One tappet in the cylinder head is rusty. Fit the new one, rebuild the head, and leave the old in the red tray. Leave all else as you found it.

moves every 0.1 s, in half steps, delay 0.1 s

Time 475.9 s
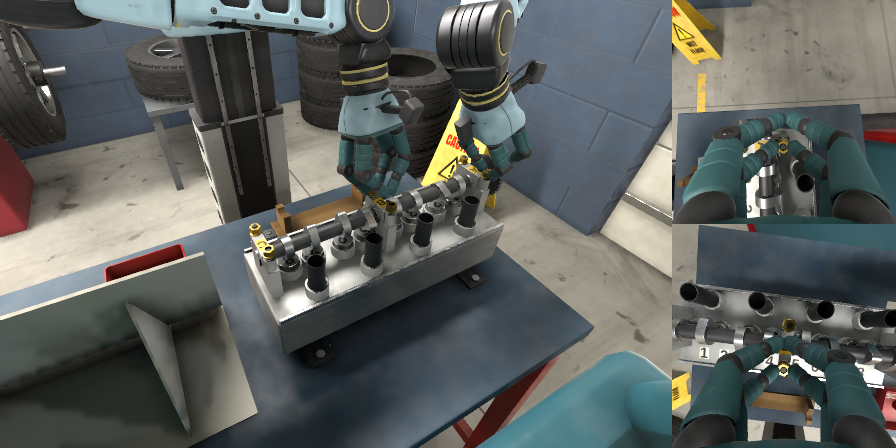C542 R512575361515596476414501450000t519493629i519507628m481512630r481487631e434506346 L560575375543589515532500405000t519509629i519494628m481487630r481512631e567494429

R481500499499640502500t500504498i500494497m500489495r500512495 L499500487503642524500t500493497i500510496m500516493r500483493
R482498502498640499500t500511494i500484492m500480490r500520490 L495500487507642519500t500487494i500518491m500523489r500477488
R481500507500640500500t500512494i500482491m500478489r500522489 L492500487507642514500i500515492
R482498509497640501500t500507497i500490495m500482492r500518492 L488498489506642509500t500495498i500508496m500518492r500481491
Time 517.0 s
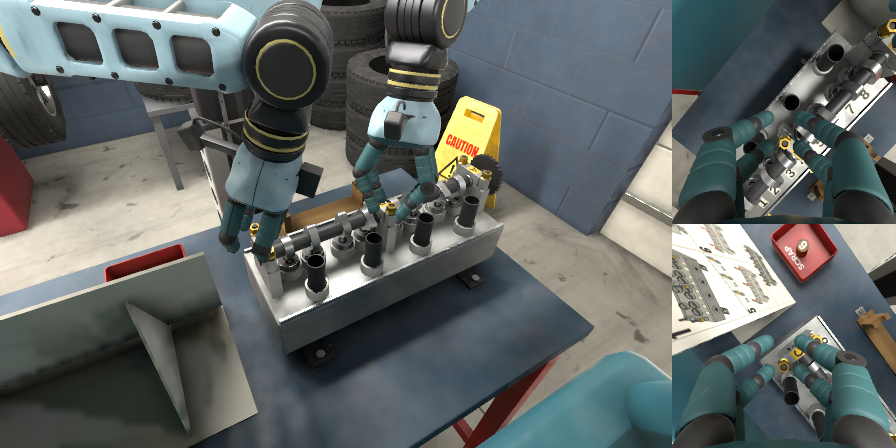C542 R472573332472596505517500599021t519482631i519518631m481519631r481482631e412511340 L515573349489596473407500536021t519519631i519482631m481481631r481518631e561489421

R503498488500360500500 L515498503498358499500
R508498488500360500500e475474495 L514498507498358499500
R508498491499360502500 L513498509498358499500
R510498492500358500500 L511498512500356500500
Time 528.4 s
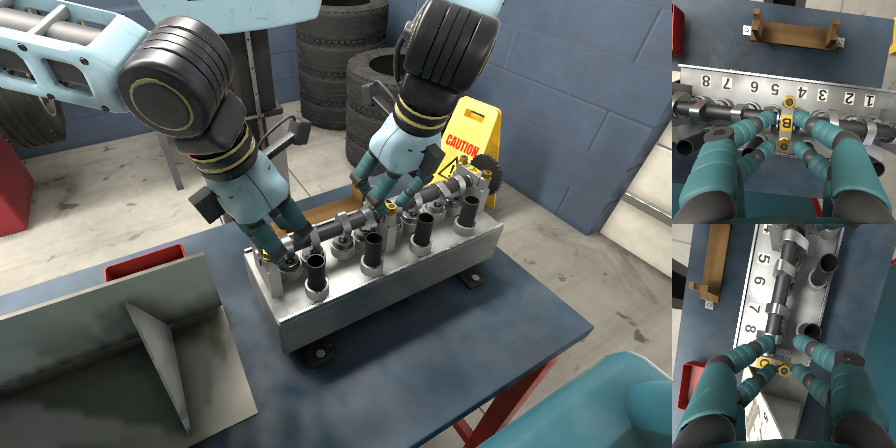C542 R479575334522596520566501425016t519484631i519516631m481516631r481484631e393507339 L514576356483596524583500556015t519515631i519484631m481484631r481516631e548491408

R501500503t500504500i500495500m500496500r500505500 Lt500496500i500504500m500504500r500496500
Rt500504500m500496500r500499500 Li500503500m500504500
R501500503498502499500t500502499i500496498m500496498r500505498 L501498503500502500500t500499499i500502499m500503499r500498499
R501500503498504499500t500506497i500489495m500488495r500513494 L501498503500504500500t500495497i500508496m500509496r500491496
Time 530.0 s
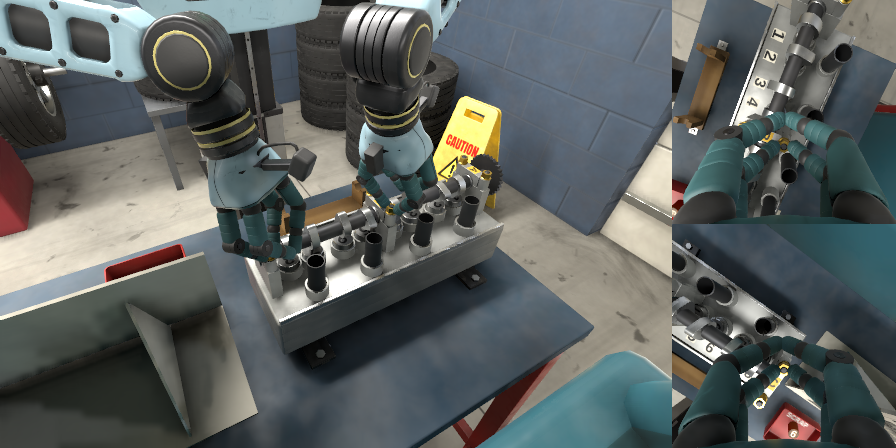C542 R479575329524596485447500415000t519493628i519504627m481511630r481488630e392504339 L519576356521596520569500428000t519507628i519496628m481488630r481512630e542490405

R487500494498642499500t500495502i500507503m500498500r500503499 L506498484500650500500t500504502i500495502m500503499r500498499
R485500497498642499500i500506502 L500498486500652500500
R486500500497642501500t500503499i500497498m500490496r500512495 L497498486498652499500
R485500504499642502500t500510496i500486493m500482491r500521491 L493500486498652499500t500496498i500505497m500512495r500490496
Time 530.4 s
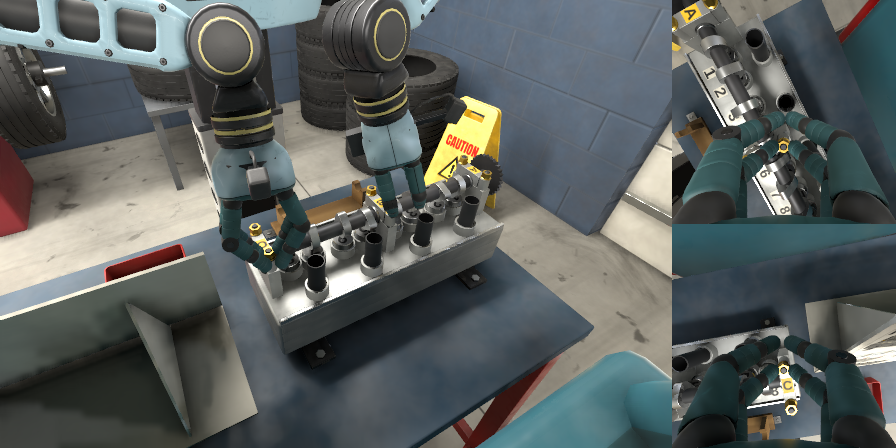C542 R476575327507596472402501479004t519488630i519509629m481512631r481487631e399505338 L520576352529596498491500400001t519509630i519492629m481487631r481513630e545487407

R486500507499640502500t500512494i500482490m500478488r500524488 L489500488500650500500t500490495i500515492m500520490r500481491e542488538
R486500510499640502500i500486493m500479489 L487500491500650500500t500488494i500518490m500523488r500478489
R487500513499640502500t500503499i500495498m500486494r500515494 L484498494500650500500t500493496i500512494m500520490r500481491
R490500515499640502500t500496502i500505502m500496499r500505498 L483498496500652500500t500499500i500502499m500510496r500491496
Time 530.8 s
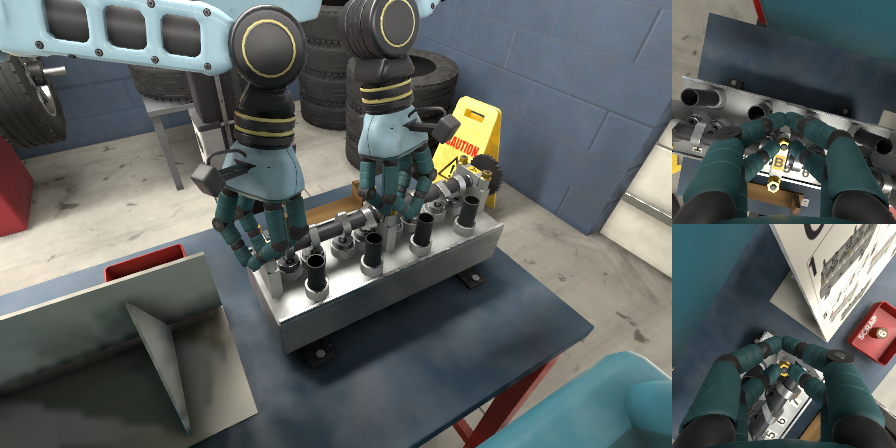C542 R474575328484596476416500555000t519493628i519504627m481511630r481489630e407508339 L519576349517596477419500441000t519507628i519496627m481488630r481512630e552485413

R492500516499640502500t500495502i500507502m500498499r500503499 L483498500499652502500t500504502i500495502m500503499r500498499
R495502518499640502500i500506502 L483498503499652502500t500504502i500495502m500503499
R497500519500642500500t500502499i500496499m500489496r500511496 L484500509499650502500r500497499
R500500517500642500500t500510495i500486493m500481491r500520490 L485500512499650502500t500496498i500505498m500511496r500489496
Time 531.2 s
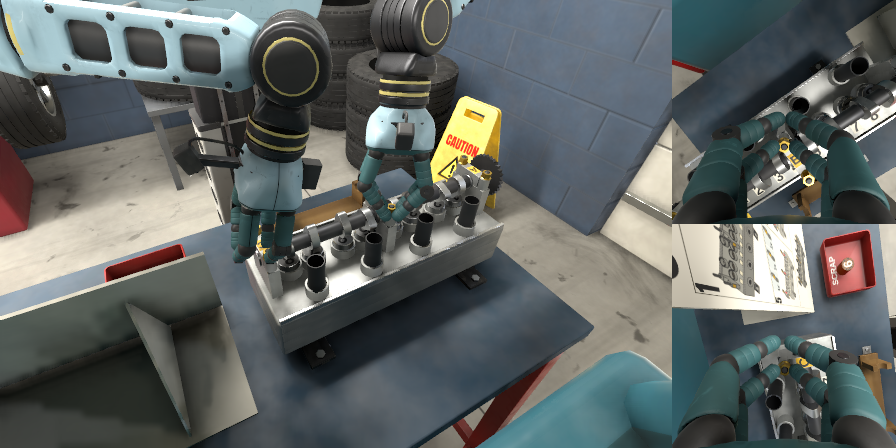C542 R472575330471596494480500598004t519488630i519509629m481513631r481488631e412512340 L515576349494596472403501523001t519510630i519493628m481488630r481514630e559487419

R503500517500640500500t500512494i500482491m500478489r500523488 L487500513501650503500t500489495i500515493m500519491r500480491
R506500516500640500500t500509496i500487493 L489500517501652503500t500488494i500518491m500522489r500477489e498550489
R509502516500640500500t500503499i500495498m500487494r500515494 L493500517501646503500t500492497i500512494m500519491r500480491e487540479
R511504512500640500500t500496502i500505502m500497499r500504499 L496500514501610503500t500499500i500502499m500509496r500490496
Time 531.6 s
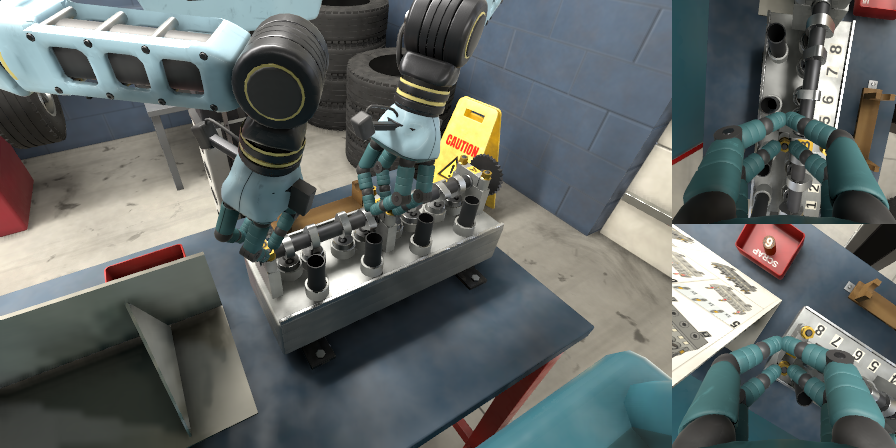C542 R472575333476596516556500583000t519493628i519504627m481510630r481490630e411515340 L513576351475596486453500588000t519507628i519496627m481489630r481513630e561495421

R513506509502636501500t500495502i500507503m500503502r500498501 Lt500504502i500494502m500502499r500497499
R510506507502602501500 L498500506t500504501r500497499
Rt500503499i500496498m500496499r500506498
R502506504503524499500t500506498i500492496m500495498r500507497 L499500502500502500500t500496498i500506498m500511496r500489496
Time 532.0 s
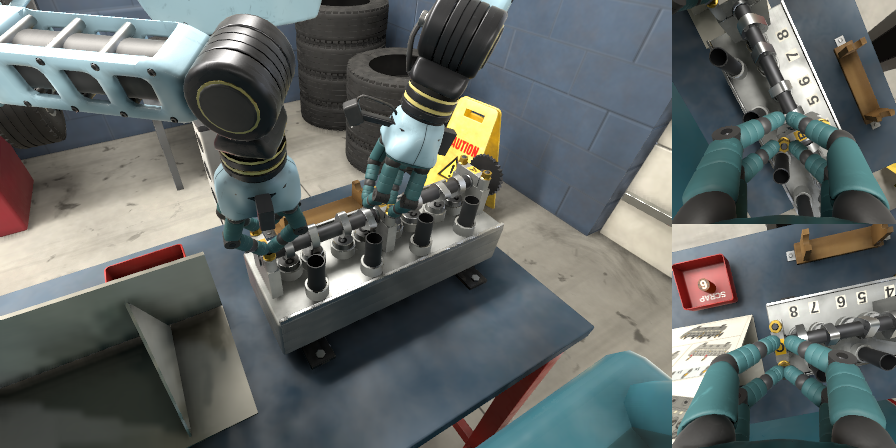C542 R475575335493596528597501523005t519488630i519509629m481507628r481493628e405517340 L512576353471596499498500600001t519510630i519492629m481487631r481513630e559498418

R501506503t500506498i500491496m500493497r500508497 Lt500489495i500515492m500520490r500481491
Rt500505498i500493497m500492497r500510496 Lt500488494i500518490m500523488r500478489
Rt500499500i500501501m500499500r500502499 Lt500493497i500512494m500520491r500481491
Rt500497501i500505502m500503501r500499501 Lt500499500i500502499m500510496r500491496
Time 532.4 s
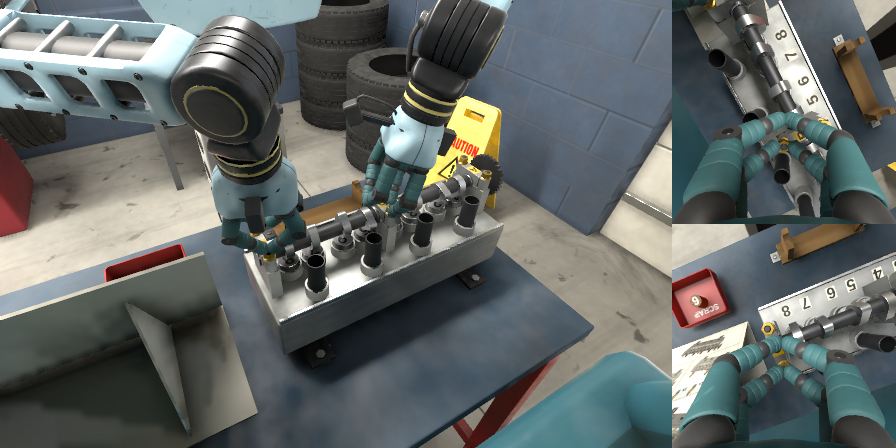C542 R475575335496596529599500512000t519492628i519505627m481507628r481493628e404518340 L512576353471596500499500600000t519507628i519496627m481488630r481512630e559498418

Lt500505502i500495502m500503499r500498499
Rt500500501i500500501m500500501r500502500 Li500495502m500503499
Rt500507498i500490496m500492497r500510496 Lt500503501
Rt500512495i500483491m500485493r500516492 Lt500496499i500505498m500511496r500489496
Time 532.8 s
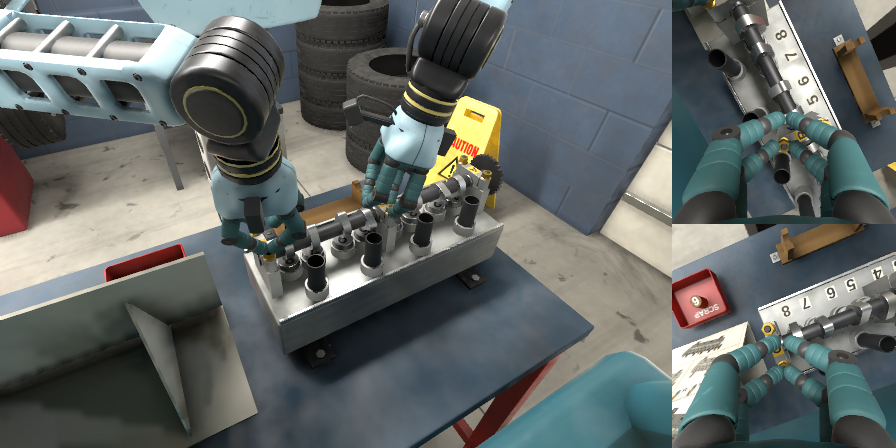C542 R475575335496596529599500512003t519490629i519508629m481507628r481493628e404518340 L512576353471596500499500600001t519510629i519492628m481488631r481513630e559498418

Rt500511495i500484491m500484492r500517491 Lt500489495i500515492m500519490r500481491
Rt500504497i500493496m500491496r500510495 Lt500487494i500518490m500523488r500478489
Rt500497501i500503501m500501501r500501500 Lt500492496i500512494m500519490r500481491
Rt500495502i500506502m500503502r500499501 Lt500499500i500502499m500510496r500491496
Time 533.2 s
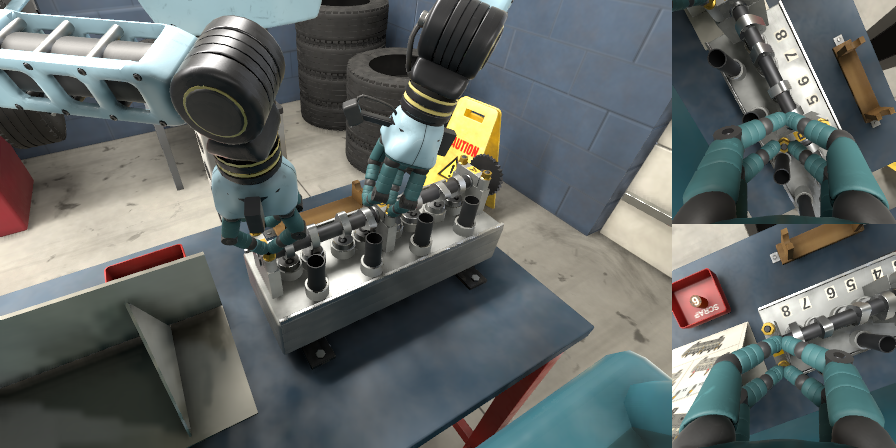C542 R475575335496596529599500512000t519493629i519504627m481507628r481493628e404518340 L512576353471596500499500600000t519507628i519496627m481489630r481512630e559498418

Lt500504501i500495502m500503499r500498499
Rr500498501 Lt500505501i500494502m500502499
Rt500497500i500505501m500506502r500495501 Lt500507502i500492503m500499500r500501500
R498506503500496500500t500494501i500508502m500510503r500491503 Lt500508502i500490503m500496501r500503501
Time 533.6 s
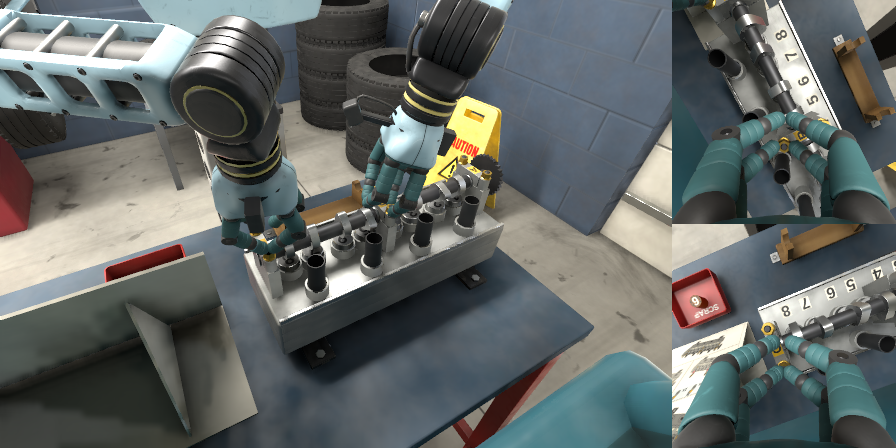C542 R475575335496596529599500512005t519488630i519509629m481507628r481493629e404518340 L512576353471596500499500600001t519510629i519492628m481487630r481513630e559498418

Rt500493501i500509502m500512503r500489503 L500498500500498500500t500508502i500490502m500495501r500505501
R498504503t500496500i500506501m500513503r500488503 Lm500495501
R499500502501494498500t500498500m500510503r500490502 L500496500500494500500t500502500m500497500
R499492502501486498500m500504501r500496500 L499492502500486500500i500499500
